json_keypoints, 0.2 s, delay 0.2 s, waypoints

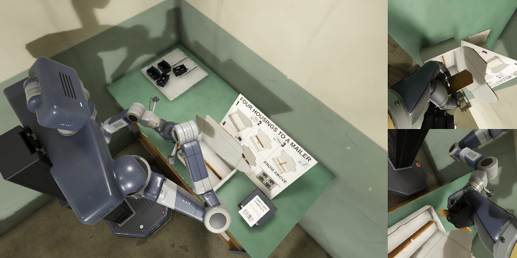R 318 -145 1027, 35 -10 -93, -36 90 -23, 0, tips 15 38 124, 16 53 126, 6 43 70, -10 40 62, -21 40 56. L 374 -134 1014, 46 -86 21, -13 17 98, 25, tips 16 -19 107, 17 -73 107, 6 -45 63, -10 -42 57, -22 -42 51. Base. Camera 93 -473 1906, 32 33 -89, 75 -66 2
{"right": {"points": [275.7, -132.7, 1138.9, 321.4, -154.1, 1029.6, 314.3, -136.0, 1024.9], "thumb": [15.3, 38.0, 124.1], "index": [16.4, 52.6, 125.7], "middle": [6.5, 43.5, 69.8], "ring": [-9.7, 39.7, 61.7], "little": [-20.8, 39.7, 55.7]}, "left": {"points": [318.9, -30.4, 988.1, 370.7, -130.2, 1035.5, 376.7, -137.8, 991.8], "thumb": [15.8, -19.5, 106.9], "index": [16.6, -73.5, 107.1], "middle": [6.5, -45.0, 63.4], "ring": [-10.2, -42.4, 56.6], "little": [-22.0, -41.8, 51.4]}, "base": [0.0, 0.0, 0.000]}

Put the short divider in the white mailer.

{"right": {"points": [275.5, -132.7, 1138.9, 321.3, -154.1, 1029.6, 314.2, -136.0, 1024.9], "thumb": [16.1, 45.8, 121.8], "index": [18.3, 45.1, 123.0], "middle": [6.5, 43.5, 64.8], "ring": [-9.8, 39.7, 58.7], "little": [-21.2, 40.6, 52.5]}, "left": {"points": [319.1, -30.4, 988.1, 370.3, -129.5, 1039.6, 377.5, -138.5, 987.5], "thumb": [14.7, -12.5, 110.9], "index": [15.5, -80.3, 111.1], "middle": [6.5, -44.0, 68.4], "ring": [-10.2, -42.4, 58.6], "little": [-21.0, -39.8, 53.4]}, "base": [0.3, 0.1, 0.000]}
